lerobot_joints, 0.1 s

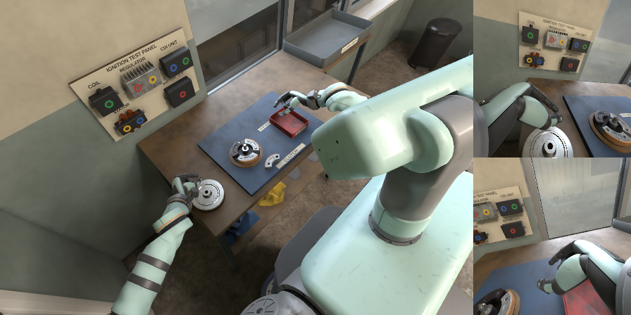R joints 12 54 3 126 60 -59 100, 521 -270 904, 39 72 -57, 88 -48 0, 20, tips 12 17 104, 13 62 105, 5 37 62. L joints 48 70 -46 126 44 -39 121, 513 114 898, 11 -81 -57, -99 -14 1, 0, tips 13 -31 104, 14 -49 105, 6 -37 62. Torso joints 175. Base. Camera 124 232 1529, 46 -33 -82, -68 -73 -9
{"right_j1.pos": 12.3, "right_j2.pos": 54.1, "right_j3.pos": 2.7, "right_j4.pos": 126.2, "right_j5.pos": 60.0, "right_j6.pos": -59.4, "right_j7.pos": 100.0, "right_grip.pos": 24, "right_thumb_x.pos": 12.4, "right_thumb_y.pos": 16.9, "right_thumb_z.pos": 104.1, "right_index_x.pos": 12.7, "right_index_y.pos": 61.9, "right_index_z.pos": 105.0, "right_middle_x.pos": 5.5, "right_middle_y.pos": 36.5, "right_middle_z.pos": 62.4, "left_j1.pos": 47.7, "left_j2.pos": 69.9, "left_j3.pos": -46.3, "left_j4.pos": 125.7, "left_j5.pos": 44.2, "left_j6.pos": -39.5, "left_j7.pos": 121.1, "left_grip.pos": 0, "left_thumb_x.pos": 12.5, "left_thumb_y.pos": -31.1, "left_thumb_z.pos": 104.1, "left_index_x.pos": 13.5, "left_index_y.pos": -48.9, "left_index_z.pos": 105.4, "left_middle_x.pos": 5.6, "left_middle_y.pos": -36.6, "left_middle_z.pos": 62.0, "t1.pos": 174.9, "forward.pos": 0.0, "left.pos": 0.0, "turn_left.pos": 0.0}

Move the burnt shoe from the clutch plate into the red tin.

{"right_j1.pos": 12.3, "right_j2.pos": 54.1, "right_j3.pos": 2.7, "right_j4.pos": 126.2, "right_j5.pos": 60.0, "right_j6.pos": -59.5, "right_j7.pos": 100.0, "right_grip.pos": 25, "right_thumb_x.pos": 12.2, "right_thumb_y.pos": 16.7, "right_thumb_z.pos": 104.2, "right_index_x.pos": 12.2, "right_index_y.pos": 62.2, "right_index_z.pos": 105.2, "right_middle_x.pos": 5.4, "right_middle_y.pos": 36.0, "right_middle_z.pos": 62.0, "left_j1.pos": 47.7, "left_j2.pos": 69.9, "left_j3.pos": -46.3, "left_j4.pos": 125.8, "left_j5.pos": 44.2, "left_j6.pos": -39.5, "left_j7.pos": 121.2, "left_grip.pos": 0, "left_thumb_x.pos": 12.6, "left_thumb_y.pos": -31.8, "left_thumb_z.pos": 104.1, "left_index_x.pos": 13.5, "left_index_y.pos": -46.9, "left_index_z.pos": 105.4, "left_middle_x.pos": 5.6, "left_middle_y.pos": -36.8, "left_middle_z.pos": 62.4, "t1.pos": 174.9, "forward.pos": 0.0, "left.pos": 0.0, "turn_left.pos": 0.0}
